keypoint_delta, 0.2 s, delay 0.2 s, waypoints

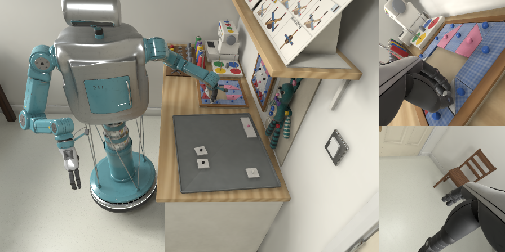R -420 940 694, 0 100 0, 30 0 -95, 96, tips 15 -12 123, 21 106 124, 4 106 125. L 206 953 1318, 0 100 0, -22 0 -97, 12, tips 15 -32 125, 24 -58 126, 6 -60 126. Base. Camera 986, 4 67 74, 100 -6 0

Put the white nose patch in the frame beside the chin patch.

R500500500 L517465480497499484504499514t500507500i500490500m500493500 B500500500
